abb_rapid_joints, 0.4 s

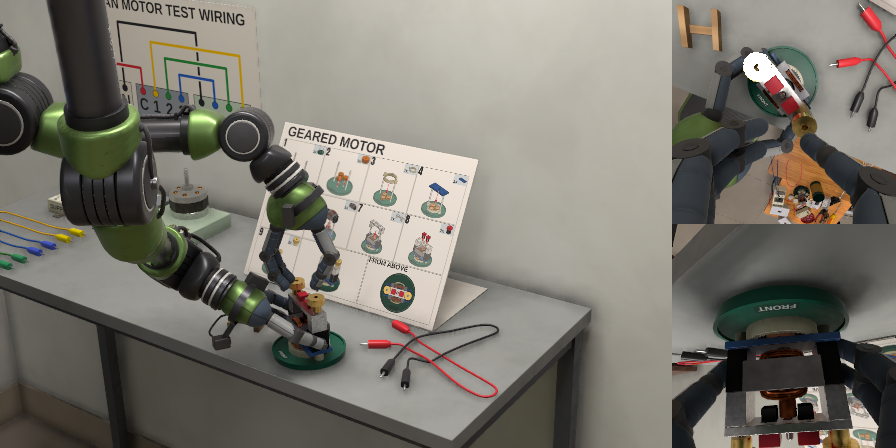R joints -49 2 54 -58 -88 12, 447 -95 46, 79 -18 -59, 22 97 0, 83, tips 0 -51 145, 12 50 146, -12 50 146. L joints -42 6 85 11 -52 162, 430 -117 146, 0 -1 -100, 56 -83 0, 28, tips 0 23 146, 12 -22 146, -12 -22 147. Torso joints 832. Base. Camera -403 -1314 855, 55 73 -39, 79 -61 -4
T_ROB_R: MoveAbsJ [-48.6,1.9,54.1,-58.3,-88.4,12.5], vmax, fine, tool0;
T_ROB_R: g_MoveTo 83.4;
T_ROB_R: Set_thumb [0.0,-50.9,145.1];
T_ROB_R: Set_index [11.5,49.6,145.9];
T_ROB_R: Set_middle [-11.5,49.7,145.6];
T_ROB_L: MoveAbsJ [-42.0,5.7,84.7,11.4,-51.6,162.4], vmax, fine, tool0;
T_ROB_L: g_MoveTo 28.1;
T_ROB_L: Set_thumb [0.0,23.0,145.6];
T_ROB_L: Set_index [11.5,-22.2,146.4];
T_ROB_L: Set_middle [-11.5,-22.3,146.5];
Set_torso [831.7];
Set_base [0.0,0.0,0.0];

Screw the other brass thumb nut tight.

T_ROB_R: MoveAbsJ [-52.9,2.3,53.8,-56.0,-91.3,14.6], vmax, fine, tool0;
T_ROB_R: g_MoveTo 68.5;
T_ROB_R: Set_thumb [0.0,-20.3,142.0];
T_ROB_R: Set_index [11.5,24.6,144.4];
T_ROB_R: Set_middle [-11.5,24.2,143.3];
T_ROB_L: MoveAbsJ [-42.0,5.5,85.0,11.3,-51.6,162.5], vmax, fine, tool0;
T_ROB_L: g_MoveTo 28.3;
T_ROB_L: Set_thumb [0.0,22.5,145.6];
T_ROB_L: Set_index [11.5,-22.3,146.4];
T_ROB_L: Set_middle [-11.5,-22.4,146.5];
Set_base [13.1,-14.5,0.0];
